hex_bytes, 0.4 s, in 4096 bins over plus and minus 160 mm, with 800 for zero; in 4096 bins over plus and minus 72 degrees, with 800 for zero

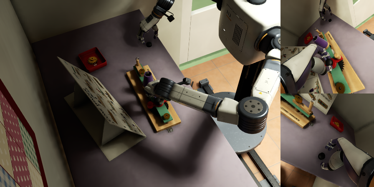R -27 1207 1278, 0 100 0, -92 0 -39, 54, tips 15 12 125, 24 82 125, 6 81 126, -10 40 66, -21 40 59. L 10 1164 852, 0 100 0, 39 0 -92, 22, tips 15 -26 125, 24 -62 125, 6 -64 125, -10 -43 56, -22 -42 51. Base. Camera 1252, -5 80 60, 100 6 0

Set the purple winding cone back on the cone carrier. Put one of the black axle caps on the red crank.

81481490980080080090C80085E80280179F8018007A2800800800800800800800801802827800800800B717E392684481874A83380277C826800800800800800800800800800
